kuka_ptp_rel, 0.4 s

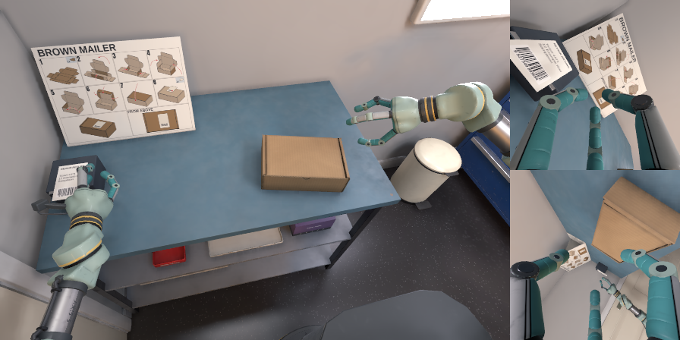R joints 76 44 -59 89 -104 69 41, 646 -141 1005, 44 68 -59, -89 43 -17, 86, tips 0 -51 147, 44 25 147, -44 25 146. L joints 48 72 -55 85 14 -16 -102, 662 559 941, 98 7 -20, 20 6 98, 26, tips 0 21 147, 18 -10 147, -18 -10 147. Torso joints 282. Base. Camera 174 285 1544, 56 -17 -81, -23 -97 4

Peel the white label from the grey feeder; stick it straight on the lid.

R: PTP_REL {A1 0.17, A2 -0.03, A3 0.00, A4 -0.08, A5 0.02, A6 0.15, A7 -0.02}
R: GRIP(86.1)
L: PTP_REL {A1 -3.46, A2 1.63, A3 1.70, A4 -1.25, A5 10.44, A6 -10.55, A7 -8.12}
L: GRIP(25.5)
SET_torso({t1 -1.5})
